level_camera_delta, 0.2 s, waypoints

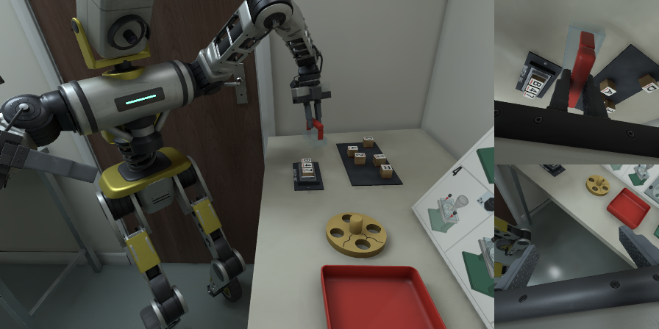R -262 182 344, 72 61 32, 62 -36 -70, 110. L 182 348 843, 7 96 -27, 97 0 23, 17. Camera 452, -5 49 87, 99 11 0

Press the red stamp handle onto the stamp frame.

R500500500500500500500 L483485454500513500483
